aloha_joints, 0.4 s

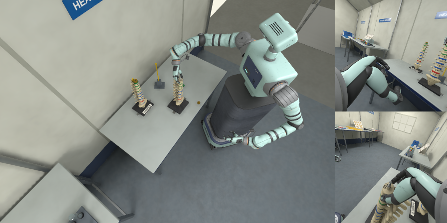R joints 61 51 -37 84 126 -84 26, 529 -135 1065, -34 36 -87, 72 69 1, 19, tips 12 16 105, 12 58 105, 6 38 53. L joints -33 22 9 118 119 -43 -11, 296 268 873, 37 -85 -39, -93 -31 -20, 34, tips 13 -7 93, 13 -72 93, 5 -37 62. Torso joints 287. Base. Camera 771 593 2056, -8 -46 -89, -97 24 -4
[-0.578, 0.379, 0.159, 2.051, 2.081, -0.744, -0.185, 0.43, 0.013, -0.007, 0.093, 0.013, -0.072, 0.093, 0.005, -0.037, 0.062, 1.069, 0.893, -0.643, 1.473, 2.194, -1.462, 0.453, 0.24, 0.012, 0.016, 0.105, 0.012, 0.058, 0.105, 0.006, 0.038, 0.053, 0.287, 0.000, 0.000, 0.000]

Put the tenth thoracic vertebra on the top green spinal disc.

[-0.578, 0.379, 0.158, 2.051, 2.080, -0.743, -0.184, 0.43, 0.014, -0.007, 0.093, 0.013, -0.072, 0.093, 0.005, -0.036, 0.062, 1.068, 0.891, -0.643, 1.473, 2.192, -1.461, 0.452, 0.70, 0.013, -0.008, 0.104, 0.013, 0.087, 0.104, 0.006, 0.037, 0.061, 0.287, 0.000, 0.000, 0.000]
